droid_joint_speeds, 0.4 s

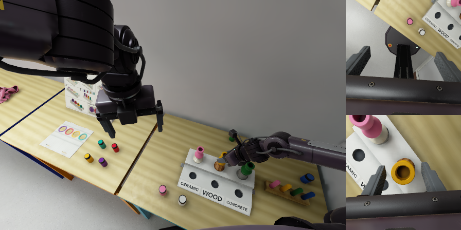R joints 37 80 -76 113 -31 -19 80, 415 -312 982, 37 18 -91, 43 -90 0, 59. L joints 162 12 -131 119 -36 51 -164, 374 40 1337, 0 0 -100, 0 -100 0, 110. Torso joints 943. Base. Camera 132 -15 1652, 65 -11 -75, -16 -99 0

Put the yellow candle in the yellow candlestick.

[0.03, 0.27, 0.06, 0.23, -0.08, 0.08, 0.07, 0.46, 0.00, 0.00, 0.00, 0.01, 0.00, 0.00, 0.00, 0.00, 0.000, 0.000, 0.000, 0.000]
